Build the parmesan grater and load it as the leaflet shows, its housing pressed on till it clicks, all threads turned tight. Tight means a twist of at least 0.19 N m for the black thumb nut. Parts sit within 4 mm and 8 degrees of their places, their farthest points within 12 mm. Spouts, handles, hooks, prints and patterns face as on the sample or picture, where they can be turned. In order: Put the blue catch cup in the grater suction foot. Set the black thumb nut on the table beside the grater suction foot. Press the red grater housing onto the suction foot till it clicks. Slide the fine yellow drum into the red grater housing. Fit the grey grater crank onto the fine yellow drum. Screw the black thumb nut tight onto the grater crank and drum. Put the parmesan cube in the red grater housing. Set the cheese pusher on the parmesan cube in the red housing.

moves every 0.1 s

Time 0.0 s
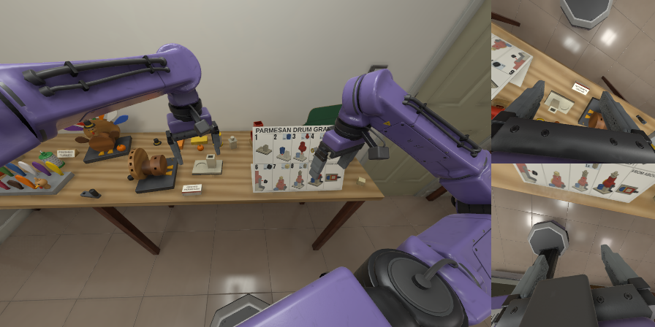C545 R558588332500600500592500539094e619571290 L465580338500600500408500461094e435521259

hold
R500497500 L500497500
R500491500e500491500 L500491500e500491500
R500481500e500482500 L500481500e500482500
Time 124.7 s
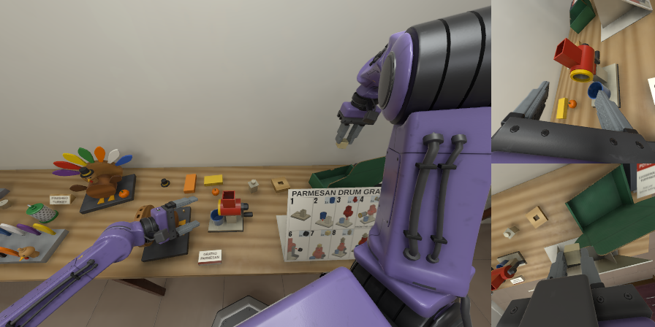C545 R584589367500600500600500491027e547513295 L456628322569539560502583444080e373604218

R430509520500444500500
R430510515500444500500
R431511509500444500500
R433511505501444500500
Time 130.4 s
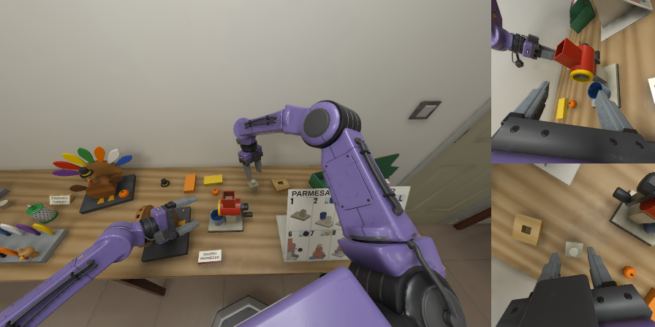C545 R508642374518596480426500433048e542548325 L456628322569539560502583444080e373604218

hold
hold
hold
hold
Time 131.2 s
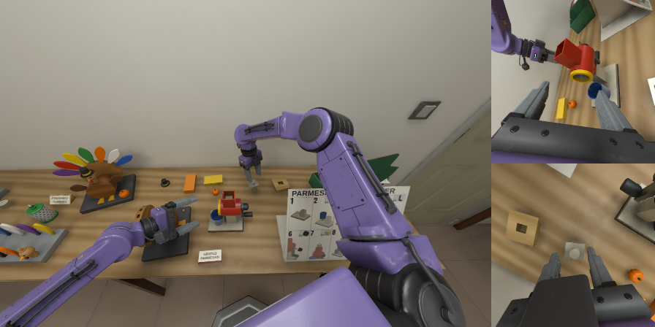C545 R508649375518597481426501433048e541551327 L456628322569539560502583444080e373604218

R499526500
R499523500
R500519500
R500515500
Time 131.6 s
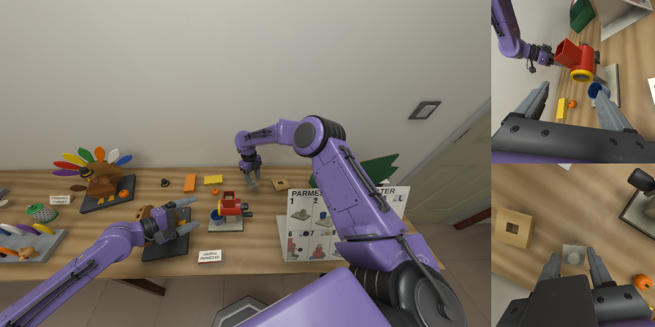C545 R508656375517597480426499433048e539557328 L456628322569539560502583444080e373604218

hold
R500505500
hold
hold
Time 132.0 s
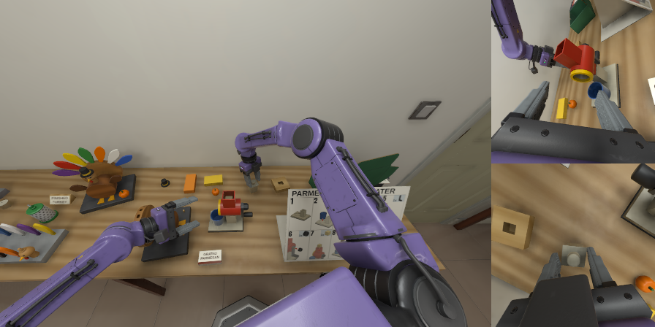C545 R508658375517597481426499433048e539558329 L456628322569539560502583444080e373604218

hold
R500500500500500500495
hold
R500500500500500500495
R500500500500500500495
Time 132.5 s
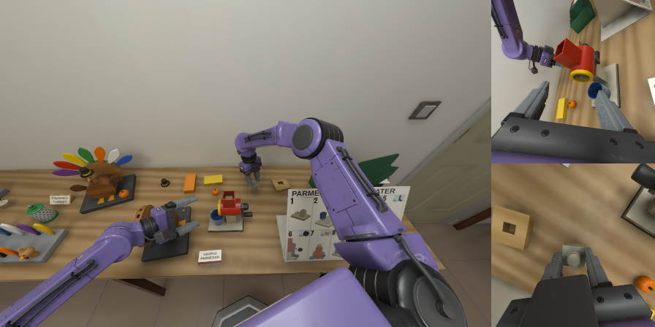C545 R508658375517597481426499433041e539558329 L456628322569539560502583444080e373604218

R500500499500500500495
R500500499500500500495
R500500500500500500495
R500500500500500500495
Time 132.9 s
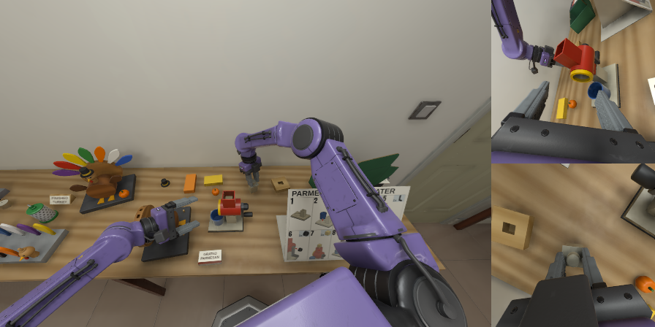C545 R508658375517597481426499433031e539558329 L456628322569539560502583444080e373604218

R500500500500500500495
R500500500500500500495
R500499500500500500495
R500499500500500500495
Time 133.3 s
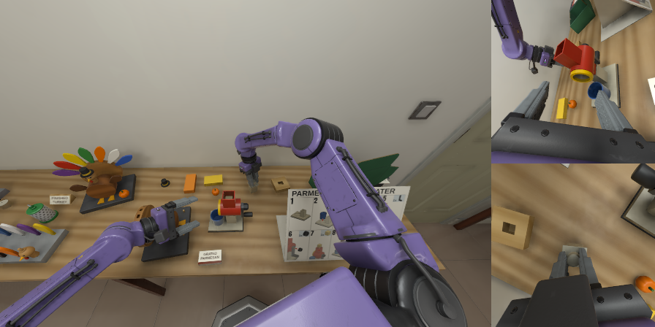C545 R508658375517597481426499433022e539558329 L456628322569539560502583444080e373604218

hold
hold
R500500500500500500495
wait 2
R500490499
R499478498
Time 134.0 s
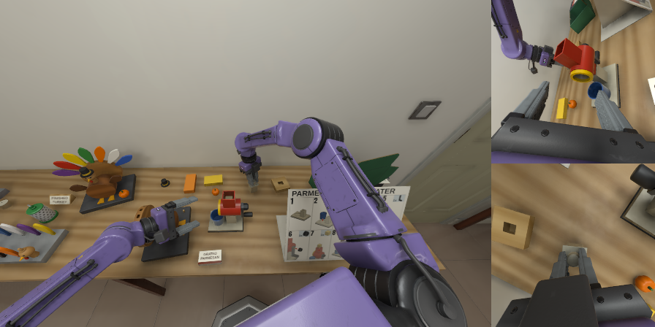C545 R508657375517597481426499433021e539558328 L456628322569539560502583444080e373604218

R497462494
R493451488e503462487
R490443481
R487439476
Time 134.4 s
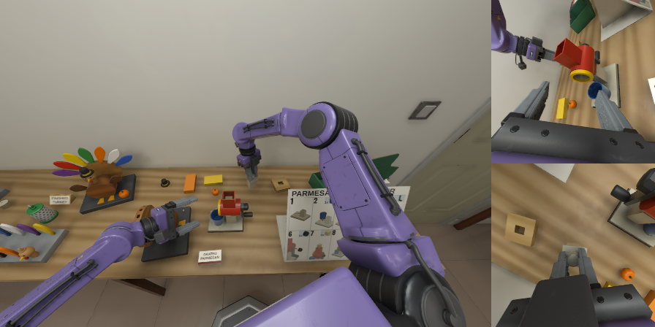C545 R506644372517597481426500433021e540548325 L456628322569539560502583444080e373604218

R484438471500502499500
R482439468500504500500
R480441465500506500500
R479443463499509500500
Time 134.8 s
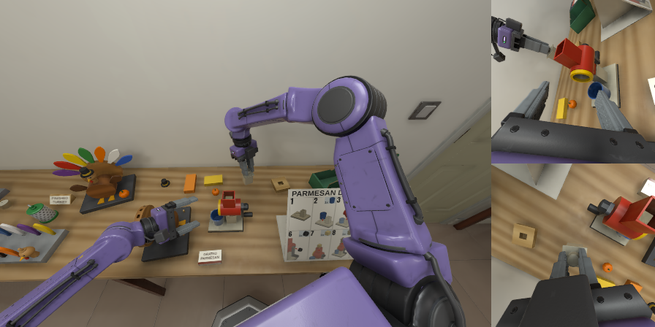C545 R500623362516597481423500436021e542534318 L456628322569539560502583444080e373604218

R478445461499511500500
R476446459499513500500
R474449456499515500500
R473453453499517500500
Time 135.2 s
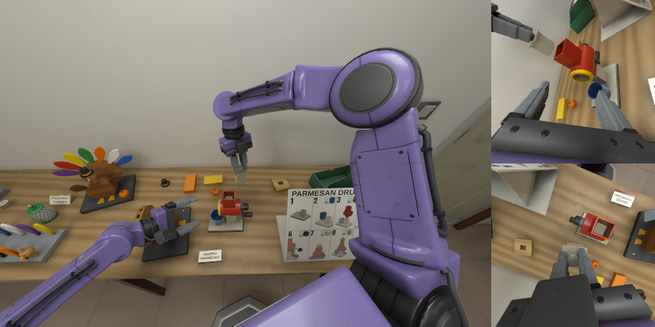C545 R493607349513597479415500448021e543523309 L456628322569539560502583444080e373604218

R472463451499519500500
R472476451499520500500
R478494461499516500500
R485508474499511500500
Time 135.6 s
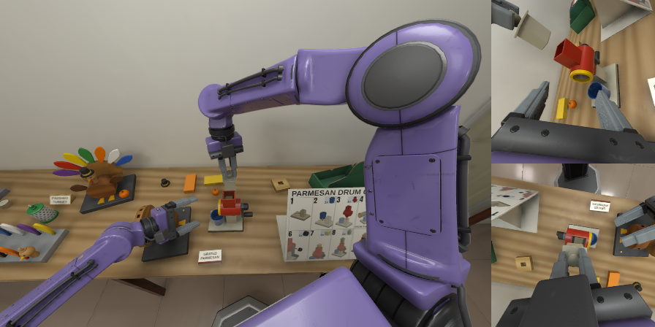C545 R485600336509597477407500463021e541516300 L456628322569539560502583444080e373604218

R492512487
hold
R499504499500501500500
hold
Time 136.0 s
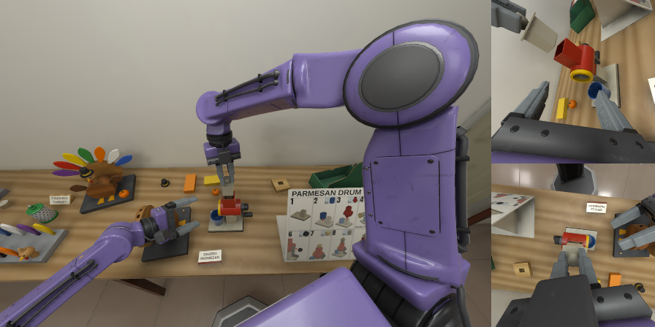C545 R483603333508597476405499468021e540516299 L456628322569539560502583444080e373604218

hold
R500506499e496500498
R500511500
R501514500
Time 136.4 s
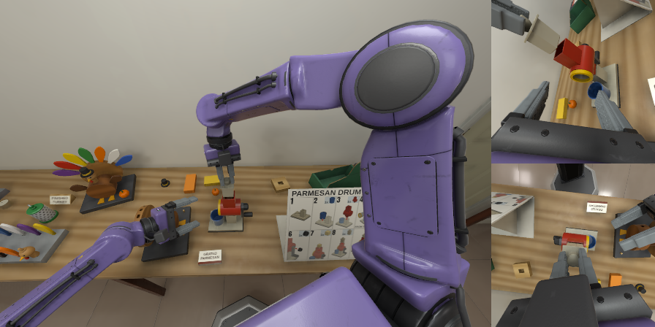C545 R483605333508597476405500468021e539516299 L456628322569539560502583444080e373604218

R500514500500501500500
R500513500
R500511500
R500507500
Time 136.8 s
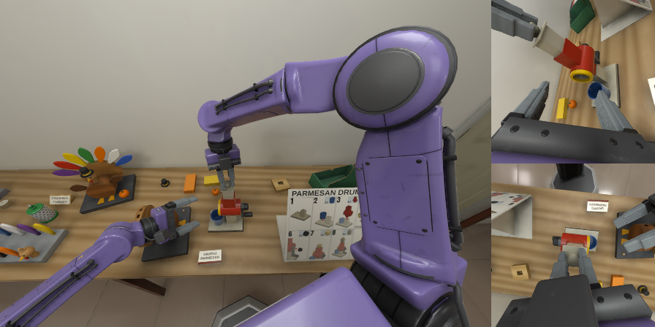C545 R483608333508597476405500469021e538517300 L456628322569539560502583444080e373604218

hold
hold
hold
hold
R500506499
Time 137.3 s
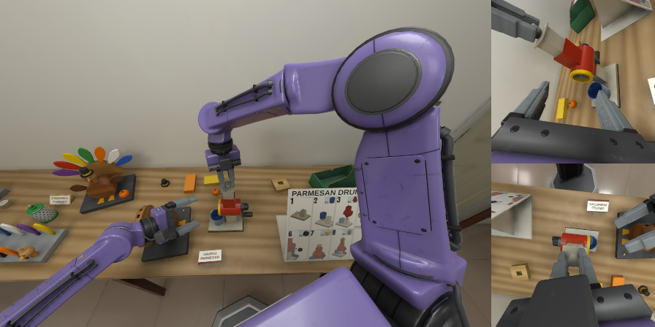C545 R483609333508597476405500469021e538517300 L456628322569539560502583444080e373604218

R500512499
R500516500
R501515500
R500510500
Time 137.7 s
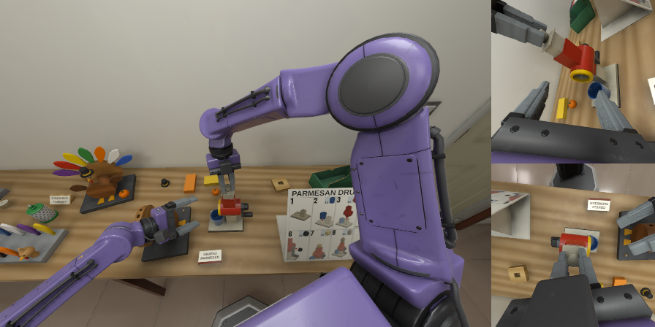C545 R484614333508597476405500469021e537519301 L456628322569539560502583444080e373604218

hold
R500502500
hold
hold
R500502500500500500515
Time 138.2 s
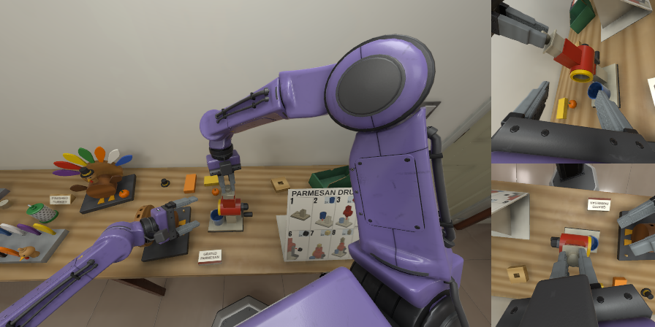C545 R483614333508597476405500469021e537519302 L456628322569539560502583444080e373604218

hold
hold
hold
R500498499
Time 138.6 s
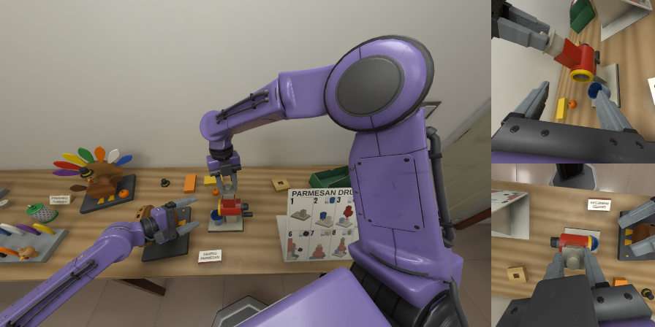C545 R483615333508597476405500469036e537519302 L456628322569539560502583444080e373604218

R500489500
R501477499
R502463496
R505455488
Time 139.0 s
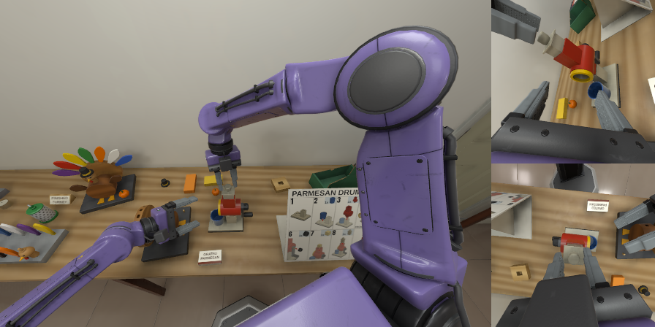C545 R484609333508597476405500469036e539517300 L456628322569539560502583444080e373604218

R511460473e520479472
R517471460e524477467
R519482457e524481469
R516489462e524487478
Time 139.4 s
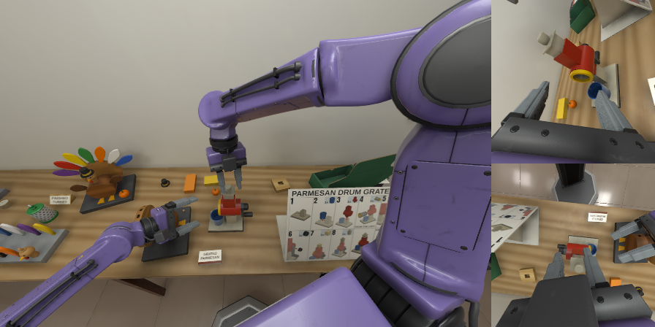C545 R488598322507597476405500469036e546511291 L456628322569539560502583444080e373604218

R510494475e518494488
R505498487e510497496 L500500501
R502500495
hold
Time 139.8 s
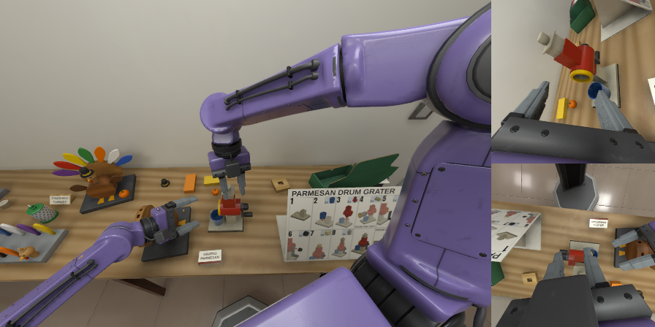C545 R490597317508597476405500469036e550509288 L456628322569539560502583444080e373604218

hold
hold
hold
hold
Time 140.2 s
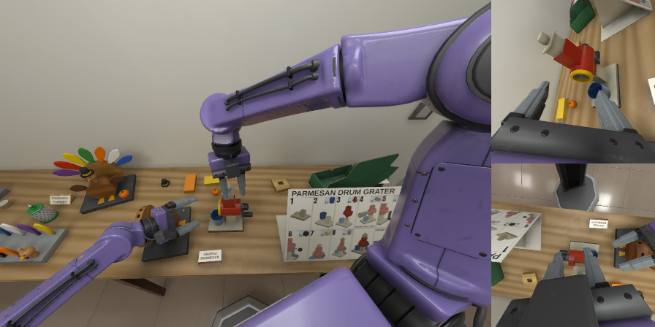C545 R490597317508597476405500469036e550509288 L456628322569539560502583444080e373604218

hold
hold
hold
hold
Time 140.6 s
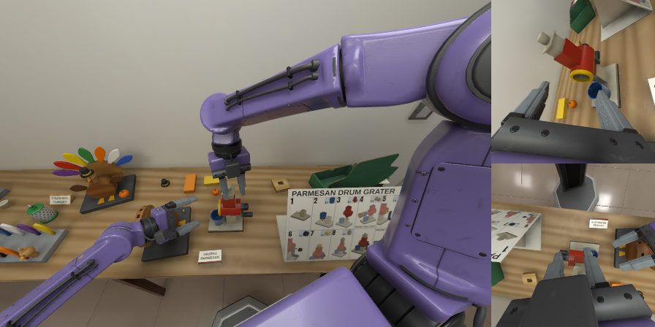C545 R490597317508597476405500469036e550509288 L456628322569539560502583444080e373604218

hold
hold
hold
hold
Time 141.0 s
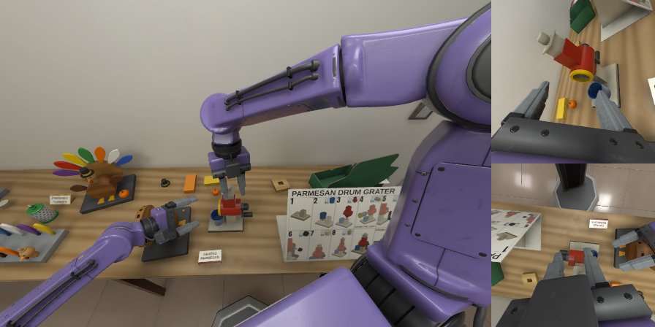C545 R490597317508597476405500469036e550509288 L456628322569539560502583444080e373604218

done
